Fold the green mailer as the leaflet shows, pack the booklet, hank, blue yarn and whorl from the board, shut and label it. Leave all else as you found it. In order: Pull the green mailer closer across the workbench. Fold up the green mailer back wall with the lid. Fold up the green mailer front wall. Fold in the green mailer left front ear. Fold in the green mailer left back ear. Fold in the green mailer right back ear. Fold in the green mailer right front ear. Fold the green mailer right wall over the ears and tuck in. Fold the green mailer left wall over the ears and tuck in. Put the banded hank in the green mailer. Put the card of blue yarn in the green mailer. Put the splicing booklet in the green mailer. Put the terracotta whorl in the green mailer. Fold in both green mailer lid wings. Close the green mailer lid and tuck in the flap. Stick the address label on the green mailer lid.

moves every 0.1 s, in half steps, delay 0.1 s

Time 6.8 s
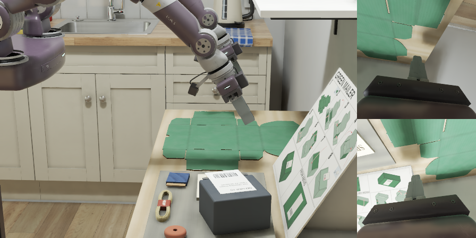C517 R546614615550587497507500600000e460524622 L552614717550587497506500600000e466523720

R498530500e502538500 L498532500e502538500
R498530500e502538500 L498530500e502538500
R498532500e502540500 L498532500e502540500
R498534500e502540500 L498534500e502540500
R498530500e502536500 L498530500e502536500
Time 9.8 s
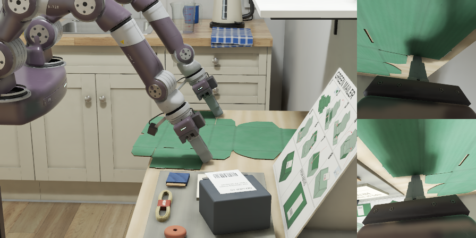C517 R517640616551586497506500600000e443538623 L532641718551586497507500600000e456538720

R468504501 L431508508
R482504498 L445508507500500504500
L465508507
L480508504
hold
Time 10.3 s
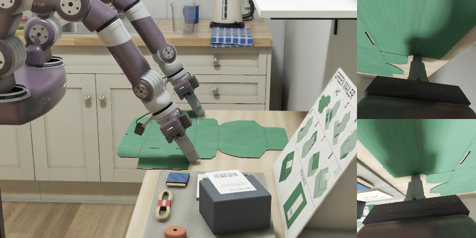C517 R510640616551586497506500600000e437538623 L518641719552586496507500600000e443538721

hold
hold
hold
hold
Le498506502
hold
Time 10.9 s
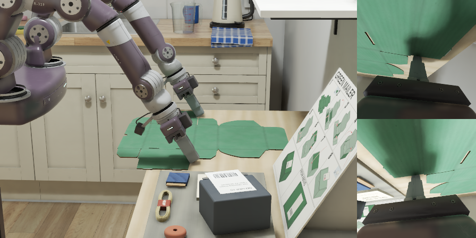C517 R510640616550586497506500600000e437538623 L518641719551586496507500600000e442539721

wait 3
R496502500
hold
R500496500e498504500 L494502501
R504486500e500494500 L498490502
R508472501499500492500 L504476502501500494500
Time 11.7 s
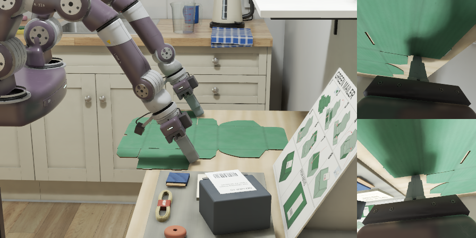C517 R510640616550587497506500600000e436538623 L518641719551586496507500600000e442538721

R506466499496502478500 L508466501502498476500
R500466496493502469500 L504468500503498470500
R500468500495500469500e439530508 L502470500501500472500e464520501
R502476504498498474500 L504474498498500474500
R504478502499498472500e482502500 L506474499497502470500e474506504
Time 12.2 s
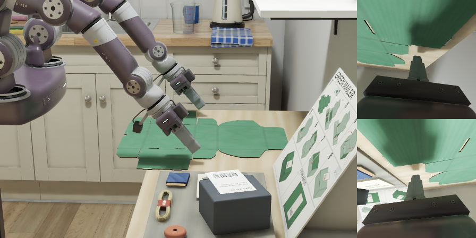C517 R512632616567574493507503600000e422543625 L519633719567574499505497600000e429543721

R504470500499500468540 L506468501497502466500
R493478515498500478540e498494500 L506476501490504479500e511482509
R474496540499500494540e491496507 L508490503476508504500e538470522
R465504555501500506540e491494513 L510496505468512519500e563458532
R460508565501500512540 L511500507461516527500
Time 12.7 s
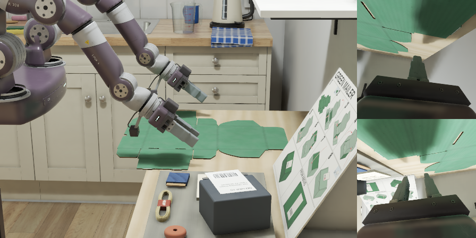C517 R509628622579561493507502600055e419539628 L522627719576563487510509599000e436536725

R455512574501500514500 L512502505455518530500
R452512580503500514500 L508508501453518532500
R450512582503500514500 L508508499451520532500
R450512582503498516500 L508508497451520534500
R450514582503498516500 L508510497451520534500
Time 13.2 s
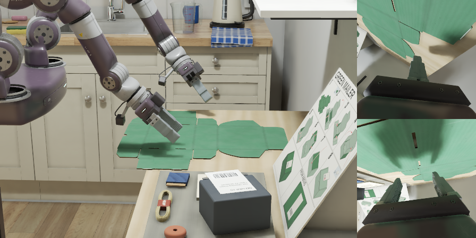C517 R496631643571571494508502600080e419532638 L525629719551567446517554582000e455537740

R451514580503500516500 L508512497453518532500
R451514580503500516500 L509512495453518530500
R450514582503498514500 L511510493451518530500
R450512582503498514500 L511510493451518530500
R449512580503498516500 L505506494466512519500
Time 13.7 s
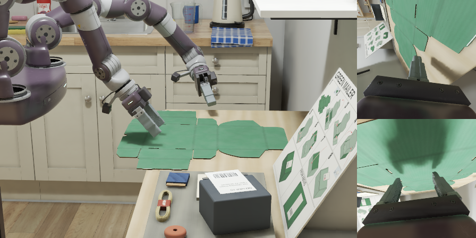C517 R484634662561579495507501600080e420528649 L527632718523548415508586551000e464559749

R451514578505498516500
R467518553
R488524521502500504500 L498498496
R500528504e521518516 L510502479498502500500
R502528498e523518514 L526508456496504502500
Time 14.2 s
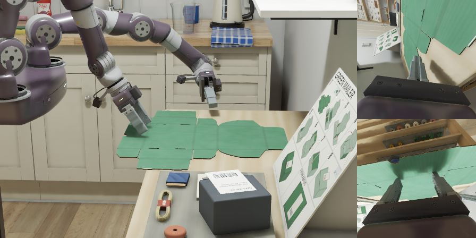C517 R475639678553584496507501600080e422529661 L528633717514536408503593537000e467575749

R500520498 L529508444496504502500
R500508498 L524506440496504502500
L514500437496504502500
L506500434494504501500
L502498434494504501500
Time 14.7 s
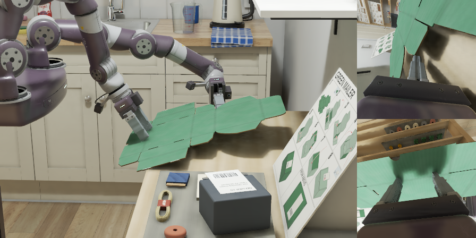C517 R475643678553585496507500600080e424531662 L534635701508533406502594534000e469589740

L500498436496504502500
R498494498 L498496458
R498484498 L497498484498500500500
R516468499499500490500
R536452497498500476500
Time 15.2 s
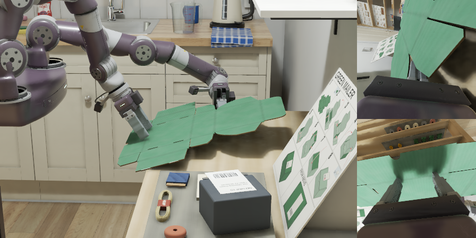C517 R475641678553585496507500600080e423529662 L535635690505531405502595531000e469590735

R555456495499500470500
R567472494499500470500
R573486493497500470500
R571492492497500470500
R547502496500500478500
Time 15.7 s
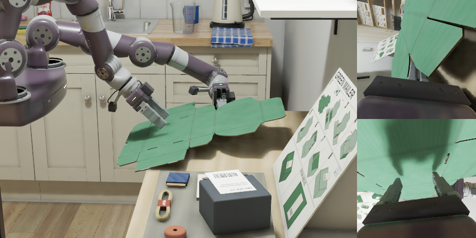C517 R493633677574567495507500600080e426534660 L535635690506530405502595531000e469591735

R514514497
R500520498e504526500 Le498502500
R496524498
R496524498
R494530497
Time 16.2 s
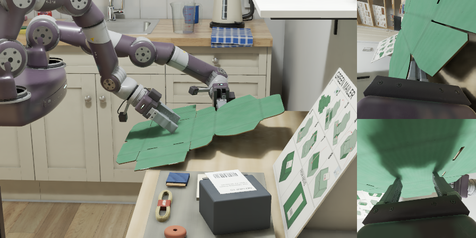C517 R498636677579561495507499600080e427540661 L535635690506530405502595531000e469591735

R494528497
hold
hold
hold
hold
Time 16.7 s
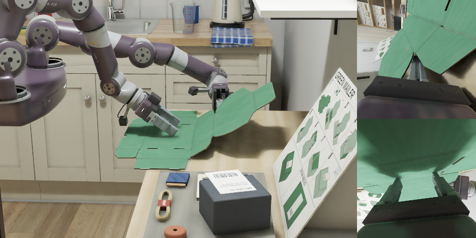C517 R498638677580560495507499600080e428542661 L535635691506530405502595531000e469592735

L493484491492502499500
L489472487486506501500
L481464490492506503500
L472462495498506504500e516408501
L460456500500508502500e514400505
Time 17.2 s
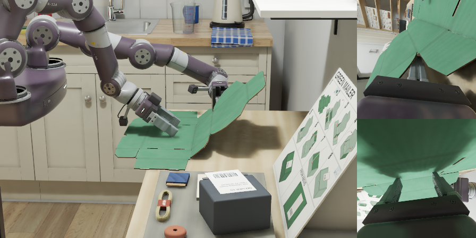C517 R498639677580560495507499600080e428542661 L532629689502524403502597524000e470583735

L449458503502512502500
L441464505502510502500
L435474506500506502500
L439484508506506503500
L449498511514504501500
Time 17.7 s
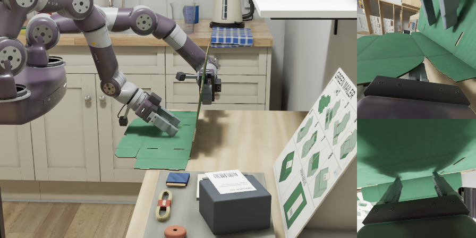C517 R498639677580560495507499600080e428542662 L518621690496524403502597524000e469560737

L457512510518502500500
L463522507520502498500
L472528501520502500500
L480528500520502500500
L484526501518502500500
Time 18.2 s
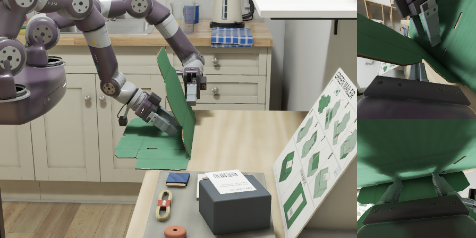C517 R498639677580560495507499600080e428542662 L509625692496539408504592539000e467550737

L486522501516502499500
L490514501512500499500
L496506500506500499500
L504490498494500499500
L516472495482500502500
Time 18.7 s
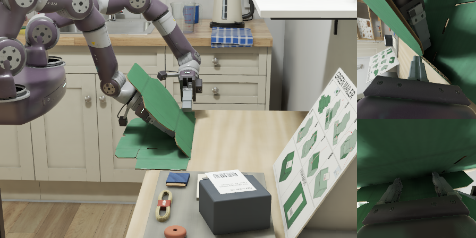C517 R498639677580560495507499600080e428542662 L506629693496548412505588547000e466548736

L529462495476500504500
L539462496474500504500
L543472494476500502500
L543484494480500500500
L540490522488500501500
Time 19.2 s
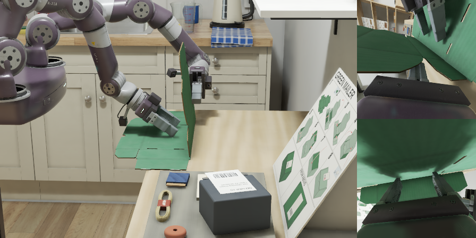C517 R498639677580560495507499600080e428542662 L516621692494528404503596528000e469561738

L539492562
L526494563
L511496531
hold
hold
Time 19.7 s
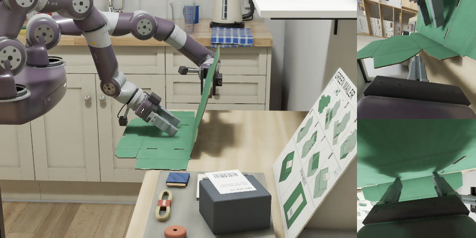C517 R498639677580560495507500600080e428542661 L523620703494525403502597524000e469570743

hold
hold
hold
L500500496
hold
hold
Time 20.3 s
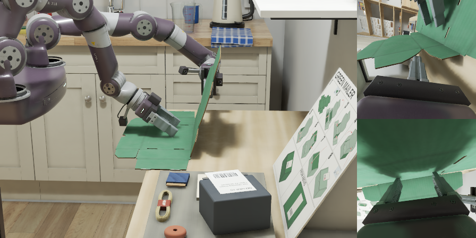C517 R498639677580560495507499600080e428542662 L523620702494524403502597524000e469571743

L497500506
L488506541510496497500
R494510495 L477512576523492494500
R494494497 L451504576529492493500
R500474502500496502466 L423496553529494493500
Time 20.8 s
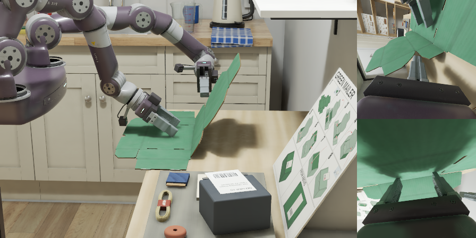C517 R498638677579561495507500600080e428541661 L518622715501537407504593537000e466559750

R521462530508482497500 L403492523531494493500
R539464562515464493500 L398496501531494493500
R543466576519454492500 L400506479529496493500
R535466580519450492500e501516468 L405516465529496495500e473454484
R521466572516448495500 L408520457529496495500e459436460
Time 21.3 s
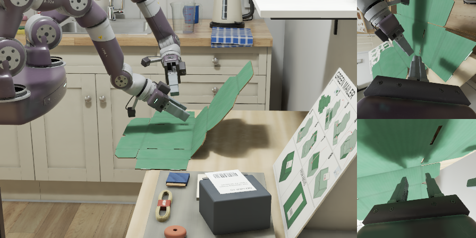C517 R506630691580556523479490597046e428540657 L494623715510557419506581558000e455533748

R508470563512448497500 L408518453529496495500
R495476550508448499500 L408518451527496494500
R488482541504448502500 L410520454527494494500
R480490526499448506500 L410522454527494494500
R473496512495450506500 L410524454527494494500
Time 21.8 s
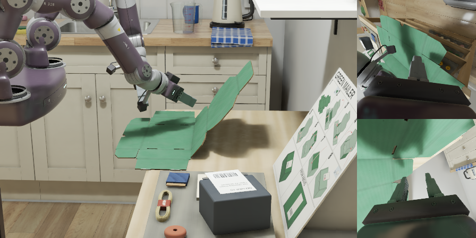C517 R506623706556553563434484573046e434540650 L468630701519576439506562579000e441518733

R468504495491452507500 L420538454523494494500
R468510481485454507500 L434556456517494492500
R469518463479456508500 L459574460509494491500
R471522449475458508500 L485584464501492488500
R474526433471460505500 L522574462498486476500
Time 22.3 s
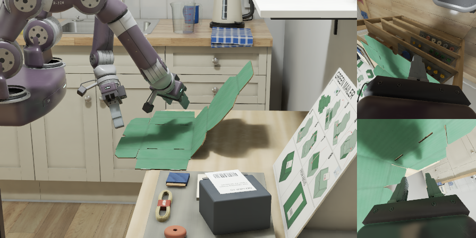C517 R499627699524567571410488542046e442536645 L454647689530582450505550586000e440531717

R477528420467462505500 L548554460497480466500
R482528408465468505500 L536526475498486476500
R491526403464472503500 L513506491499494490500
R497524403464476501500 L504498498
R501520404464478499500 Le473496506
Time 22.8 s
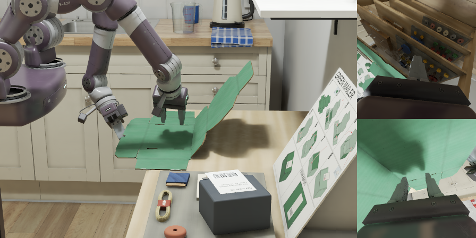C517 R496634674505586551401496517046e447534637 L461655684547575454505550586000e441543708

R505514402464480497500 Le475496506
R509512406468484497500
R505516442480492498500 L498498500
R502522480490498499500
R498524498
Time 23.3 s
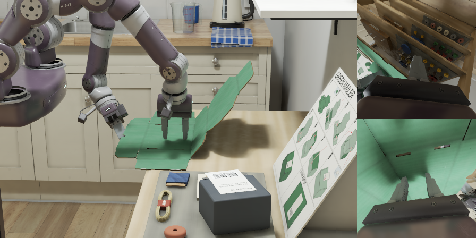C517 R498639656502595531400500506046e450534634 L461655684547575454505550586000e438542709

R496522502 L498494500
R496516502 L500466500
L504440500
L508438499
L512446497
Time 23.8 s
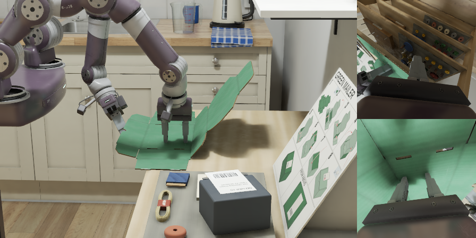C517 R498640656503595530400501506046e450535634 L461645684547575454505550586000e433532711

L514448497
L520446498
L532450497
L545454496
L553462495
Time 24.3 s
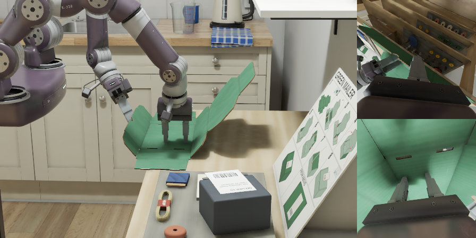C517 R498640656503595530400501506046e450535634 L466634684547575454505550586000e429522713

R496516500 L557472493
L555488495
L551500495
L543506496
L532510497
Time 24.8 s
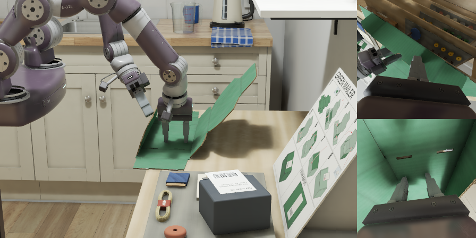C517 R499640656503595530400501506046e450535634 L480630683547575453505550586000e432520714

L522510498
L516508499
L510504499
L500498500
L478488502
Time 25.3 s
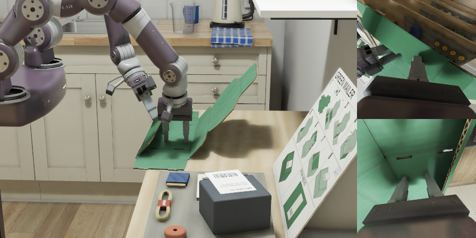C517 R499640656503595531400501506046e450535634 L484632682547575453505551586000e436523714

R492510499502498502504 L451480504
R484480495505498494500 L431494504
R475444490505498486500 L425512507
R467422489508498481500 L426520523495504506500
R455424488510498481500 L434524544489508511500
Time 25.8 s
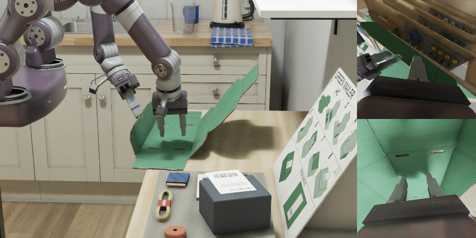C517 R495632654509594534400508505050e445529632 L469631684547575453505551586000e429520714

R445436489508496483500 L458514560485510515500
R435450490508496483500 L483500573485510515500
R426466491510498483500 L497490580487508515500
R420480493510498483500 L501486574489506513500
R418500496508498483500 L500492546493504507500
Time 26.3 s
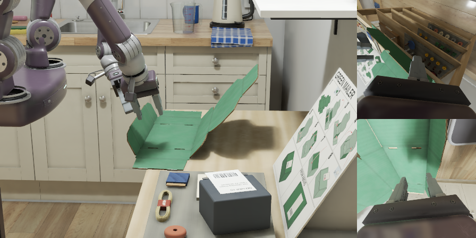C517 R476618651527587542404527505050e419514627 L462632704532572438505564577000e436521738

R426516499508498483500e450502495 L499498516
R454516498e478502496
Re496500500
hold
R498500502500500500500
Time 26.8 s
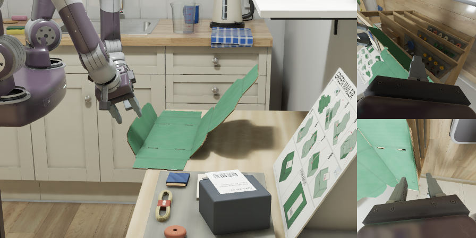C517 R466621650533583545406534505050e412514626 L461632706531572438505564576000e436521740

hold
R498498500
R500500502500500498500
R503508514499506488500e491510507 Le502500500
R508520525498510478500
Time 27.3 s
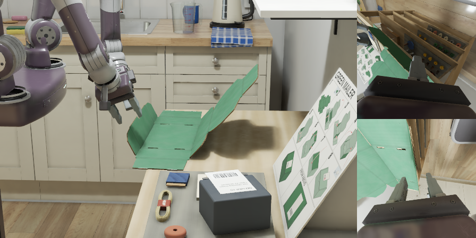C517 R466622652537582544408538507050e411515627 L462632706531572438505564576000e436521740

R514532525498508480500e517526516
R520538524499506488500
R526544524e549536517 Le494502495
R524544524500502498460e555532517
R515528513500500498460
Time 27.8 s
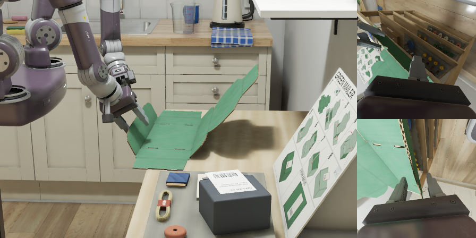C517 R472633659546578542412546510041e420524632 L462632706531572438505564576000e436521740

R506508505500500498460
R498498500
hold
hold
R500498500500500502500
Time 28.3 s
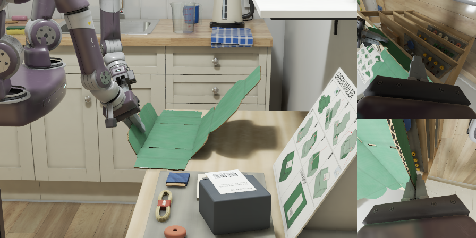C517 R472635660546578542412547510007e421525632 L461632706531572438505564576000e436521740

R504498500502500518500
R508498499505500537500
R510498497506500543500
R510500497506500543500
R510500499506498545500
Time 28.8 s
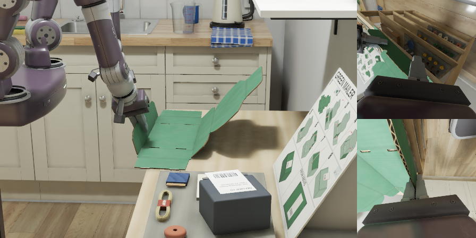C517 R475634660521587545402518511007e437520632 L462632706531572438505564576000e436521740

R506502497504498543500
R497502494502494526500
R487502491499492508500
R486502495500494500500
hold
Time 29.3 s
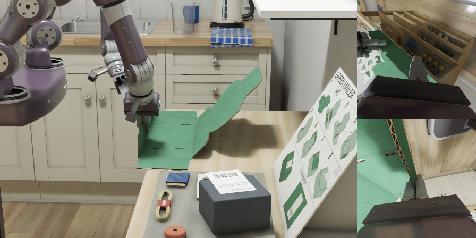C517 R475634659502588547400499507007e444521630 L461632706531572438505564576000e436521740

hold
hold
L537506507500502500500
L575512517
L585508512
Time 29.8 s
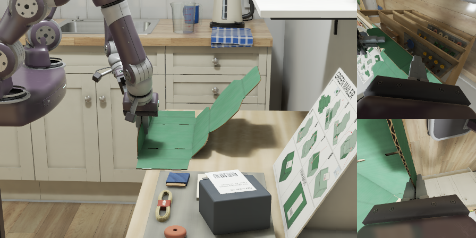C517 R475634659502588547400499506007e444521630 L470633708530572437505565576000e440524740

L581500497
L572496479
L564496462
L547496452
L527496448
